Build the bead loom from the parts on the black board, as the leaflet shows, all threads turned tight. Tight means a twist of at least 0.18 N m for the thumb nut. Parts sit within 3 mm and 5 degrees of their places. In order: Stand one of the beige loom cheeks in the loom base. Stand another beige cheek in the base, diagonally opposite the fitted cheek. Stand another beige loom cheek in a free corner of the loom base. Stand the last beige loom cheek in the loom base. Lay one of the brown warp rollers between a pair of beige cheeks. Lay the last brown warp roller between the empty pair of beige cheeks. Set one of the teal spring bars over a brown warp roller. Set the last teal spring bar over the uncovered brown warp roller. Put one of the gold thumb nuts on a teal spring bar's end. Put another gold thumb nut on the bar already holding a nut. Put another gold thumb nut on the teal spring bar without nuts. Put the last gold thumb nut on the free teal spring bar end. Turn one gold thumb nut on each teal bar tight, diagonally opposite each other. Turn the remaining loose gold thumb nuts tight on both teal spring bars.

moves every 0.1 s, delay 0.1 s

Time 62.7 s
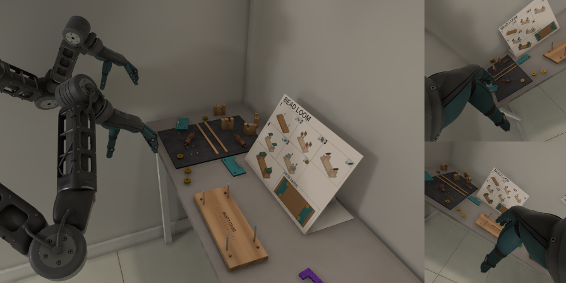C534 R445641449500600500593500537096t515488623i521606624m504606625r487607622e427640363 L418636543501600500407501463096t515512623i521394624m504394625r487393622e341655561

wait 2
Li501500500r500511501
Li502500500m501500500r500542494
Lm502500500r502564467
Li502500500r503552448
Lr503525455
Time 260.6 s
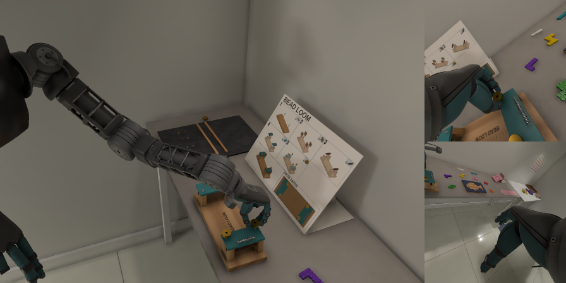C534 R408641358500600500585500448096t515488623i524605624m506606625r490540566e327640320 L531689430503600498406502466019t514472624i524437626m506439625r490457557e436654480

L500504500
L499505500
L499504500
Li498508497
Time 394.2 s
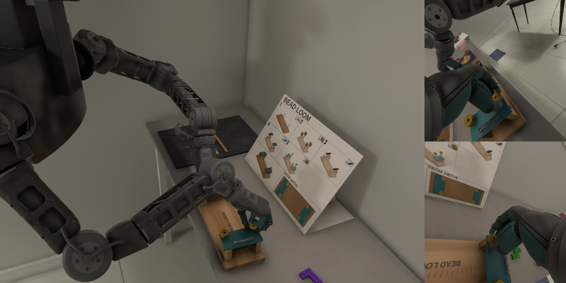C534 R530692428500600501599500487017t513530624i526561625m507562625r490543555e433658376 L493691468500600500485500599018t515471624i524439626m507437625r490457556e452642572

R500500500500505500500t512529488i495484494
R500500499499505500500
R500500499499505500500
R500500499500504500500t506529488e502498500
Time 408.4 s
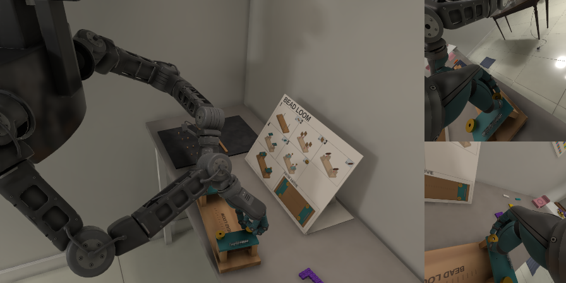C534 R527692426500600499592500461019t515529624i524563626m506564625r489543555e433659380 L493690468500600500506500600017t517470624i523438625m505438625r490457555e454641570

L500500500500504500500
L500500500500504500500t497471488
L500500500500504500500
L500500500500504500500
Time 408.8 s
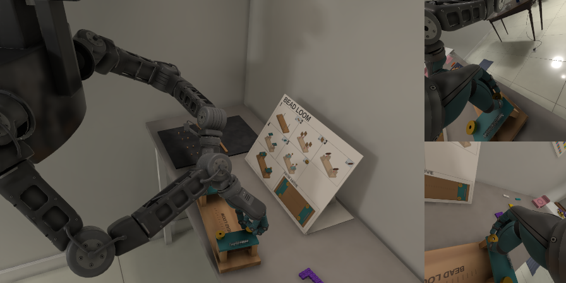C534 R527692426500600500592500461019t515529624i524563626m506564625r489543555e433659380 L493691468500600500512500599017t517470624i523438625m505438625r490457555e455641569

hold
hold
Rt503514496 L499500499500502500500t496472489
L499500499500503500500
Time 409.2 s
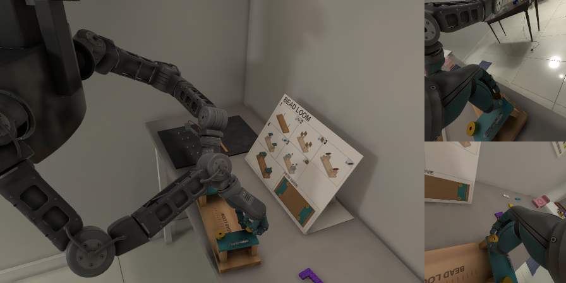C534 R527692426500600500592500461019t515529624i524563626m506564625r489543555e433659380 L493691468500600500514500599017t517470624i523438625m505438625r490457555e455641569

L499500500500504500500
L499500500500505500500
L499500500500505500500
L499500500500504500500
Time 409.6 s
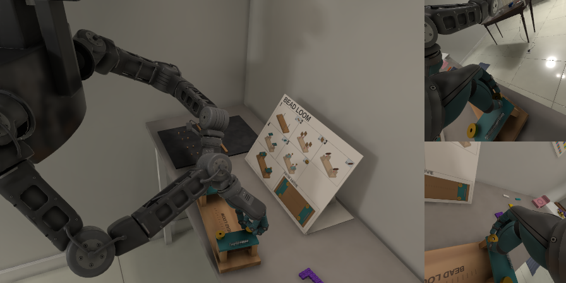C534 R527692426500600499592500461019t516529624i524563626m506564625r489543555e433659380 L493690468500600500520500598017t516470624i523438625m505438625r490457555e456641568

L499500500500503500500
Lt496472489
hold
hold
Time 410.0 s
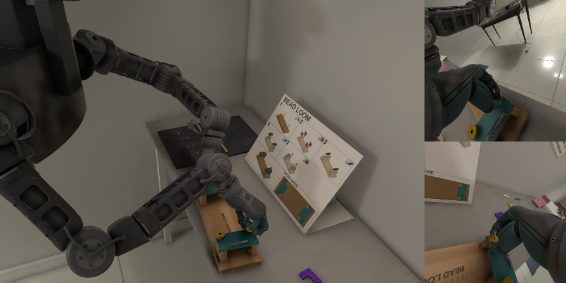C534 R527692426500600499592500461019t516529624i524563626m506564625r489543555e433659380 L493690468500600500523500597017t515470624i523438625m505438625r490457555e456641568

L499500500500502500500
L499500500500504500500
L500500500500504500500
L500500500500504501500
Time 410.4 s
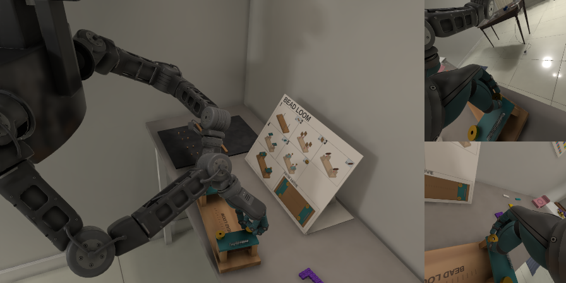C534 R527692426500600499592500461019t516529624i524563626m506564625r489543555e433659380 L493690468500600500526500597017t515470624i523438625m505438625r490457555e456641567

L499500500500505500500t496472489
L499500500500505500500
hold
hold
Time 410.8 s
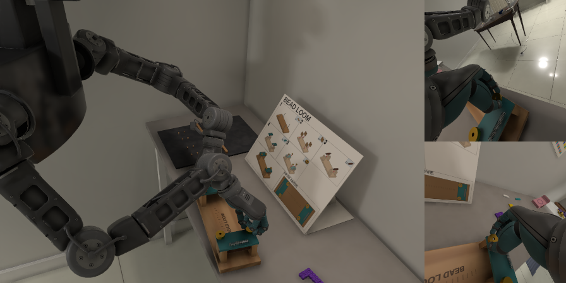C534 R527692426500600499592500461019t516529624i524562626m506564625r489543555e433659380 L493690468500600500531500595017t515470624i523439625m505438625r490457555e457642566

L500500500500502500500
L500500500500504500500
L500500500500504500500
L500500500500504500500
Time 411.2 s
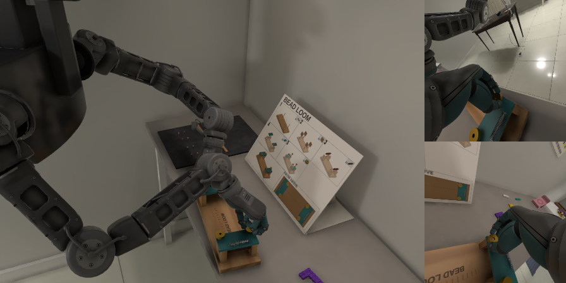C534 R527692426500600499592500461019t516529624i524563626m506564625r489543555e433659380 L493691468500600500534500594017t515470624i523439625m505438625r490457555e457642566

L500500500500505500500t495472489i499512496
L500500500500505500500
hold
hold
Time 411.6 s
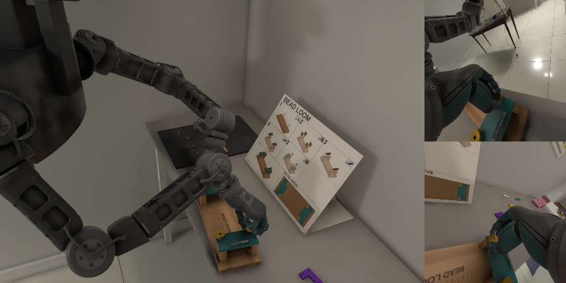C534 R527692426500600499592500461019t516529624i524563626m506564625r489543555e433659380 L493691468500600500539500592017t514470624i524439625m505438625r490457555e458642565

L500500499500502500500
L500500499500504500500
L500500500500504500500
L500500500500504500500
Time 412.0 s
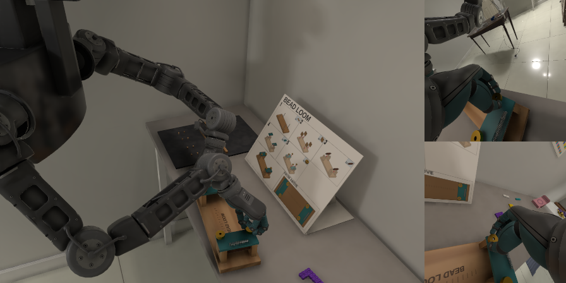C534 R527692426500600499592500461019t516529624i524563626m506564625r489543555e433659380 L493691468500600500542500591017t514470624i524439625m505438625r490457555e458642564

L500500500500504500500
L500500500500504500500
L500500500500504501500
L500500500500505500500
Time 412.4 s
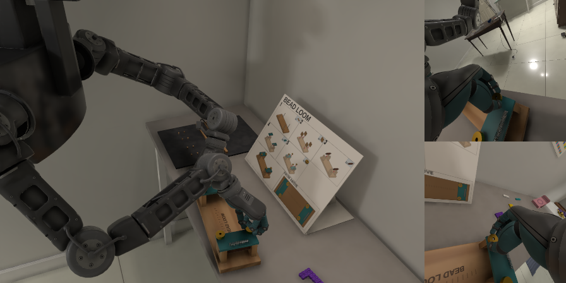C534 R527692426500600499592500461019t516529624i524563626m506564625r489543555e433659380 L493691468500600500546500589017t514470624i524439625m505438625r490457555e459642563

hold
hold
L499500500500502500500
L499500500500503501500
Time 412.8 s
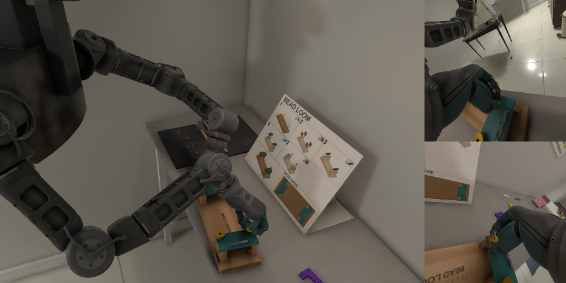C534 R527692426500600499592500461019t516529624i524563626m506564625r489543555e433659380 L493691468500600500549500587017t514470624i524439625m505438625r490457555e459641563

L500500500500504501500
L500500500500504500500
L499500500500504500500
L499500500500504500500
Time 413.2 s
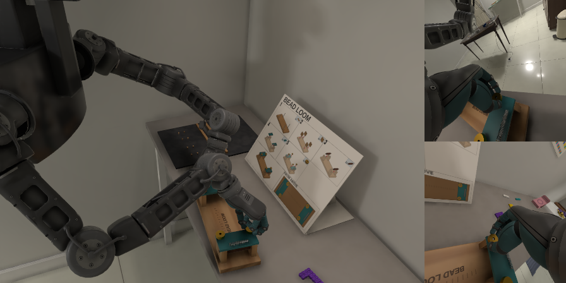C534 R527692426500600499592500461019t516529624i524563626m506564625r489543555e433659380 L493691468500600500553500585017t514470624i524439625m505438625r490457555e460642562

L499500500500504500500
L499500500501504500500
L500500500501505500500
L500500500500505500500
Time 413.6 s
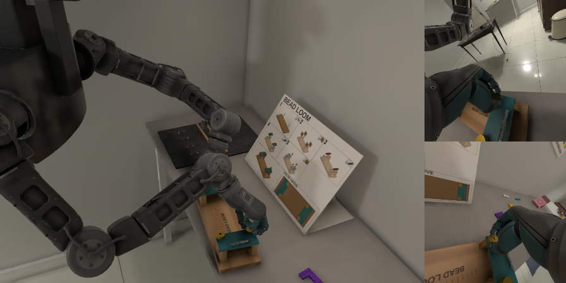C534 R527692426500600499592500461019t516529624i524563626m506564625r489543555e433659380 L493691468500600500556500583017t514470624i524439625m505438625r490457555e461641561

hold
Lt494472488m501514493
hold
hold
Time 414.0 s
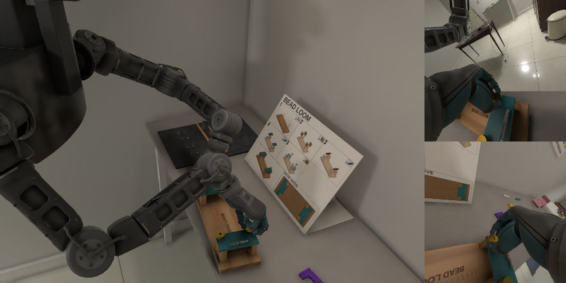C534 R527692426500600499592500461019t516529624i524563626m506564625r489543555e433659380 L493691468500600500559500581017t514470624i524439625m505438625r490457555e461641560

L499499500500502500500
L499499500500503500500
L499500500500504500500
L499500500500505500500
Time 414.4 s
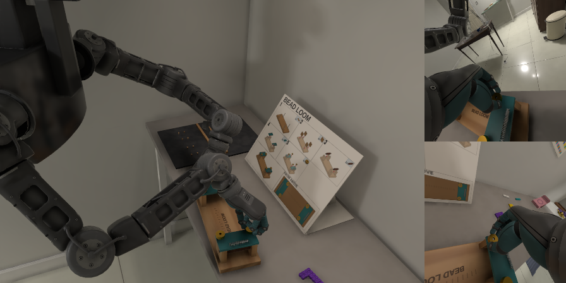C534 R527692426500600499592500461019t516529624i524563626m506564625r489543555e433659380 L493691468500600500561500580017t514470624i524439625m506437625r490457555e461641559

L499499500500505500500
L499499500500504500500
L499500500500504501500
Rt501514496 L499500500500504501500
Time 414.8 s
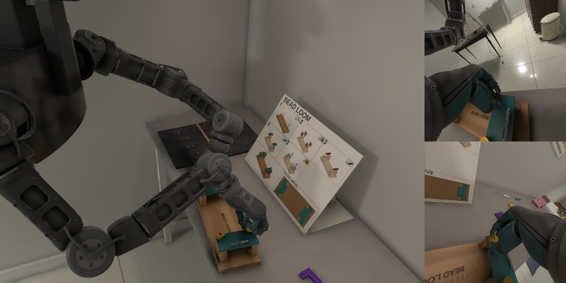C534 R527692426500600499592500461019t516529624i524563626m506564625r489543555e433659380 L493691468500600500564500576017t514470624i524439625m506437625r490457555e462641558

L499499500500505500500
hold
L499500500500503500500
hold
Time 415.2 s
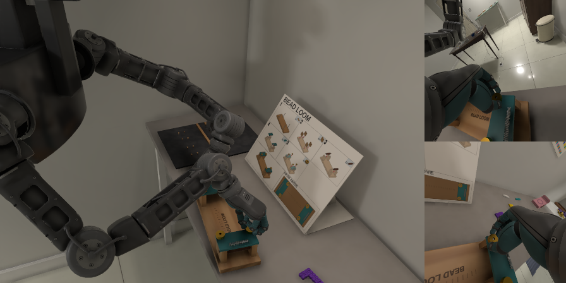C534 R527692426500600500592500461019t515529624i524562626m506564625r489543555e433659380 L493691468500600500567500574017t514470624i524439625m506438625r490457555e462641557

hold
L499499500501497500500t494475490i498511496m500512495
L499499500501494500500t494480493i498508497m500510496
L499499500500492500500t495483495i498506498m501508497
